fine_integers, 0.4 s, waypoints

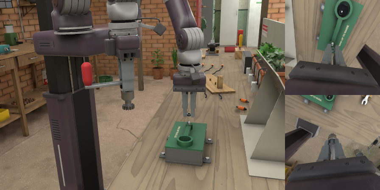R 318 -337 240, -1 1 -100, 67 -74 -1, 18. L 426 -140 107, 0 1 -100, -97 -25 0, 12. Base. Camera 628 -906 416, -41 86 -30, 91 41 -4
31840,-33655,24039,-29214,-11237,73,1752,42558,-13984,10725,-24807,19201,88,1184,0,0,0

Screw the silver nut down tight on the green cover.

31817,-33625,24143,-29226,-11244,130,51,42673,-14314,9709,-24829,19210,1,39,-3,0,-3
